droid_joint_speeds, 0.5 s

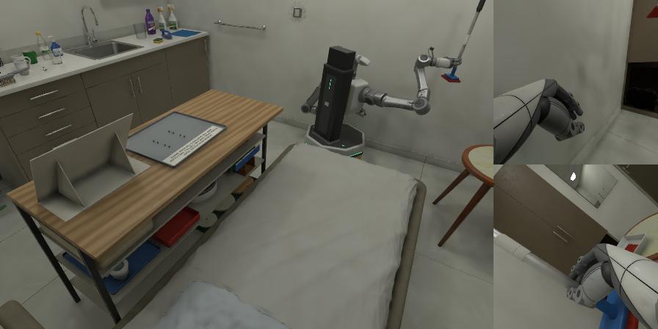R joints 25 94 27 128 32 -103 145, 450 -570 1027, 99 -17 1, -17 -99 0, 15, tips 16 34 134, 26 65 135, 7 65 135, -11 46 60. L joints -18 32 -59 137 -45 -30 88, 319 -4 386, 30 -75 -59, -89 1 -47, 12, tips 16 -37 134, 25 -65 135, 7 -65 135, -11 -43 71. Torso joints 207. Base. Camera -1884 -1758 1630, 38 72 -58, 88 -47 0

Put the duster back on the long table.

[0.00, 0.00, 0.00, 0.00, 0.00, 0.00, 0.00, 1.00, 0.000, 0.000, 0.000, 0.000, 0.000, 0.000, 0.000, 0.000, 0.000, 0.000, 0.000, 0.000, 0.00, 0.00, 0.00, 0.00, 0.00, 0.00, 0.00, 0.88, 0.000, 0.000, 0.000, 0.000, 0.000, 0.000, 0.000, 0.000, 0.000, 0.000, 0.000, 0.000, 0.000, -0.170, 0.262, 0.001]
